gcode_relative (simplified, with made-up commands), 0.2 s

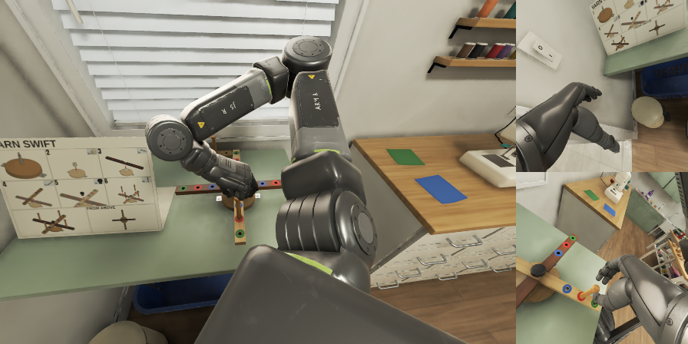R 228 -327 1014, 1 -7 -100, -83 -56 3, 23, tips 15 27 124, 24 65 125, 6 66 125, -10 42 59, -22 40 53. L 400 297 1042, 0 0 -100, -91 42 0, 96, tips 15 12 123, 21 -106 124, 4 -106 125, -13 -107 122, -28 -104 102. Base. Head -62 43. Camera 50 -73 1384, 31 -65 -69, -89 -46 4

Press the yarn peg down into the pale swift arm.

T1 G91 G1 X0.0 Y0.0 Z0.0 A0.0 B0.0 C0.0 S25.0
T1 M100 (middle) 1.0 0.4 0.0
T1 M100 (ring) 0.1 -0.4 3.4
T1 M100 (little) -0.9 -0.2 -0.3
